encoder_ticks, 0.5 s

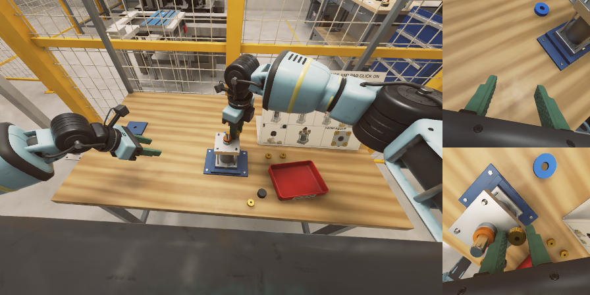R joints 103 11 -91 74 -92 88 3, 528 -26 146, -1 0 -100, 86 -50 0, 29. L joints 60 70 -56 122 -109 50 3, 463 254 128, 45 -46 -77, -71 -70 0, 56. Torso joints 483. Base. Camera 134 4 558, 62 3 -78, 6 -100 0
3218,2172,1015,2890,1000,3051,2087,29,2735,2844,1413,3437,811,2616,2082,56,483,0,0,2048

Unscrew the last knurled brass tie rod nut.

3209,2175,1028,2893,990,3055,2806,29,2735,2844,1413,3436,811,2616,2082,56,483,0,0,2048
